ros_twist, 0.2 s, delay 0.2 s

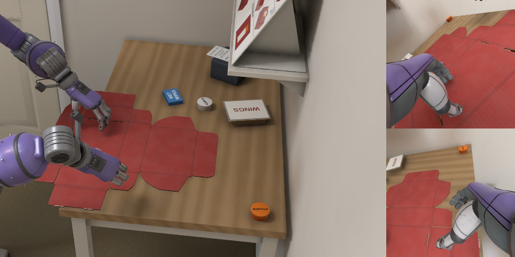R 611 -211 892, -16 67 -72, 93 -14 -33, 80, tips 15 0 124, 21 94 125, 4 94 125, -12 95 122. L 503 46 814, 9 -1 -100, -96 25 -9, 59, tips 15 -10 124, 21 -84 125, 4 -84 125, -12 -85 122. Base. Camera 897 -1270 1892, -5 78 -63, 99 9 4

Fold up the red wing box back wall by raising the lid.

right_twist: {linear: {x: 0.046, y: 0.003, z: -0.018}, angular: {x: 0.61, y: 0.12, z: -0.26}}
right_gripper: {position: 0.079}
right_thumb: {thumb_x: 0.000, thumb_y: 0.000, thumb_z: 0.000}
right_index: {index_x: 0.000, index_y: 0.000, index_z: 0.000}
right_middle: {middle_x: 0.000, middle_y: 0.000, middle_z: 0.000}
right_ring: {ring_x: 0.000, ring_y: 0.000, ring_z: 0.000}
left_twist: {linear: {x: -0.002, y: 0.001, z: -0.011}, angular: {x: -0.01, y: -0.04, z: 0.00}}
left_gripper: {position: 0.060}
left_thumb: {thumb_x: 0.000, thumb_y: 0.000, thumb_z: 0.000}
left_index: {index_x: 0.000, index_y: 0.000, index_z: 0.000}
left_middle: {middle_x: 0.000, middle_y: 0.000, middle_z: 0.000}
left_ring: {ring_x: 0.000, ring_y: 0.000, ring_z: 0.000}
cmd_vel: {linear: {x: 0.000, y: 0.000}, angular: {z: 0.00}}
